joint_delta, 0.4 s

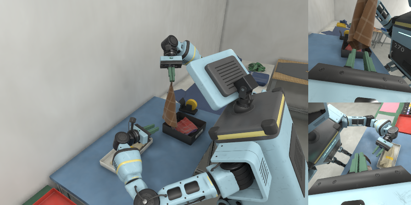R joints 144 13 -71 54 145 -103 -59, 478 -7 405, -44 61 -66, 81 59 1, 2. L joints 91 44 -52 90 146 -72 -72, 507 114 166, -27 -96 -12, -96 27 -1, 24. Torso joints 363. Base. Camera 37 838 821, 47 -72 -50, -84 -54 -1

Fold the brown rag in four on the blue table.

R492467520480512445456498 L504503505494513450498500 B500500500
